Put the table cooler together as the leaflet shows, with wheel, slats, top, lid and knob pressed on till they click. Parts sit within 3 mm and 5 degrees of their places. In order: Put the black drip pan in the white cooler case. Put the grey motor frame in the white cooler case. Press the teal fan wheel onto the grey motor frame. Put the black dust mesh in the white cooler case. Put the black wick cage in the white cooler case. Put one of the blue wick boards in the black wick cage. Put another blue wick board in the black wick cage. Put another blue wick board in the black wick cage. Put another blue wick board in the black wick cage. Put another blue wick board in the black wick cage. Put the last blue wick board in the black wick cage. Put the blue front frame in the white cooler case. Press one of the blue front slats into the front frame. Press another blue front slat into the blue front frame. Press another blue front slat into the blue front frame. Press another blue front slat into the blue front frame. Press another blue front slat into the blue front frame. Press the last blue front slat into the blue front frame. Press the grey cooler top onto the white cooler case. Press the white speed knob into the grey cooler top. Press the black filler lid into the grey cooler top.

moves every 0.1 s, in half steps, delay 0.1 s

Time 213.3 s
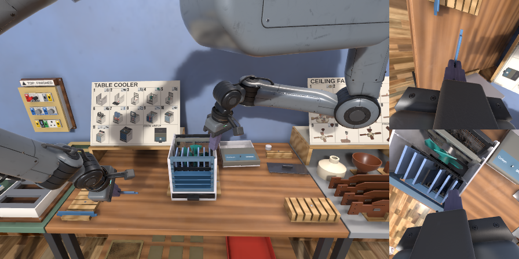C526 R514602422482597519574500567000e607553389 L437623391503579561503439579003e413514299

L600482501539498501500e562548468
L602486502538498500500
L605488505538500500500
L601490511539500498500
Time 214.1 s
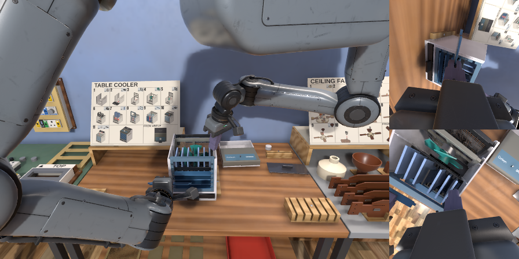C526 R514602422482597519574500567000e607552389 L481617394503534594501406534003e447537293

L563492520536500499500e576544530
L547492526536500499500
L533492530532500498500
L519494526520500498500
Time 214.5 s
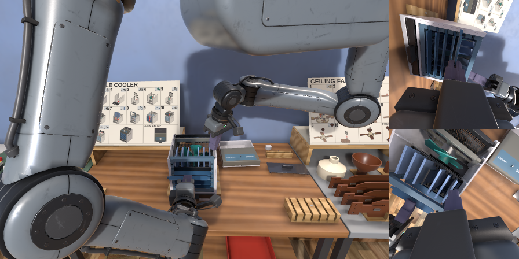C526 R514602422482597519574500567000e607552389 L493615399503507600500400507003e463546300

L506498520510500499500
L501500510
hold
hold
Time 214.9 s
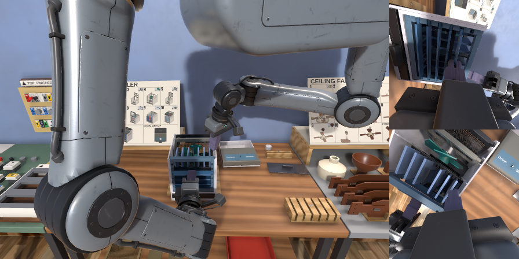C526 R514602422482597519574500567000e607552389 L495615403503500600500400500003e466547303

hold
L500500504500506500500
L501498510500512500500
L499498513
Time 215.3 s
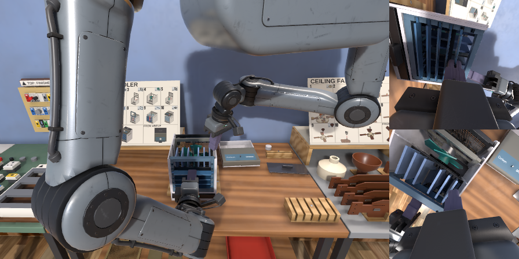C526 R514602422482597519574500567000e607552389 L495614404508500600500400500003e463547303

L501500510500504500500
L499500509
L494500506
L496500507500496500500
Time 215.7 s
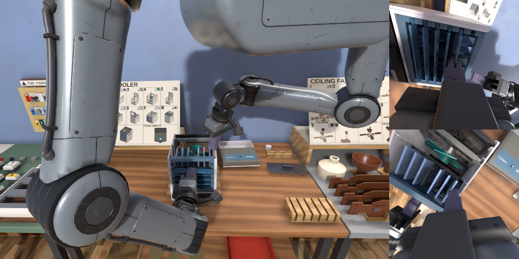C526 R514602422482597519574500567000e607552389 L495614406509500600500400500003e462548305

L501500510500492500500
L503500518500492500500
L503500523500494500500
L501500524
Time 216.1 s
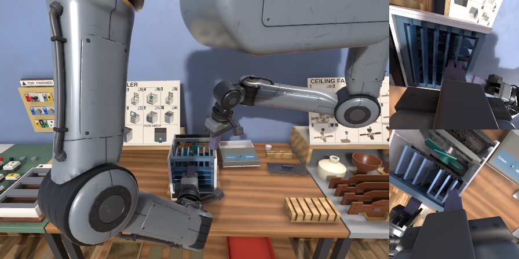C526 R514602422482597519574500567000e607552389 L495614408504500600500400500003e466549306

L502500527
L501500510
L501500491
L500500488
